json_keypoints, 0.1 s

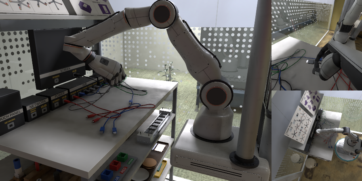R 564 -93 106, 12 -52 -84, -98 -20 -2, 0, tips 25 55 154, 27 75 156, 9 64 89, -14 61 79, -31 60 72. Base. Camera 2 884 415, 39 -87 -30, -91 -41 -1
{"arm": {"points": [548.9, -30.2, 207.0, 573.5, -90.9, 105.9, 553.9, -94.8, 105.5], "thumb": [24.9, 55.4, 154.0], "index": [27.3, 75.4, 155.9], "middle": [9.2, 63.7, 88.7], "ring": [-14.1, 60.8, 79.3], "little": [-31.1, 59.6, 72.0]}, "base": [0.0, 0.0, 0.000]}

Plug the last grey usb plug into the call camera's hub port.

{"arm": {"points": [546.3, -63.5, 211.9, 581.9, -121.7, 112.7, 563.2, -128.6, 112.1], "thumb": [25.8, 68.3, 147.9], "index": [28.7, 63.4, 149.7], "middle": [9.2, 63.1, 89.6], "ring": [-14.3, 60.5, 79.6], "little": [-30.5, 59.6, 71.9]}, "base": [0.2, 0.0, 0.000]}
